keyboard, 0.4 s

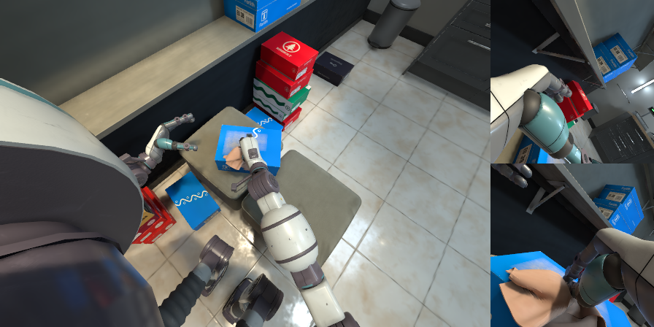R 1 685 402, -10 80 59, -14 -60 79, 0, tips 21 53 151, 33 65 155, 5 64 154. L -203 560 389, 97 3 24, 24 -3 -97, 119, tips 21 13 152, 30 -130 154, 6 -130 154. Base. Head 37 65. Camera 1208, 0 91 42, 100 0 0

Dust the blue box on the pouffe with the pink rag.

R> a74 r1 w10 q4
